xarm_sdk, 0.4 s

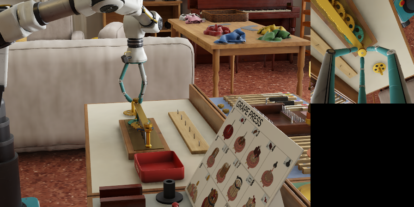R 541 -90 116, 0 0 -100, -28 96 0, 34, tips 0 -24 200, 21 12 200, -20 11 199. Camera 84 -1964 616, 26 93 -26, 96 -28 -2
arm.set_servo_cartesian([541.4, -90.5, 115.7, 179.9, 0.1, -163.7])
arm.set_gripper_position(165)
arm.move_thumb(0.0, -23.7, 199.7)
arm.move_index(20.5, 11.8, 200.1)
arm.move_middle(-19.8, 11.3, 199.5)

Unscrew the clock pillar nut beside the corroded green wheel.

arm.set_servo_cartesian([541.4, -90.6, 115.1, 179.9, 0.0, -197.6])
arm.set_gripper_position(103)
arm.move_thumb(0.0, -16.0, 199.7)
arm.move_index(14.6, 8.8, 199.1)
arm.move_middle(-14.6, 8.7, 199.5)
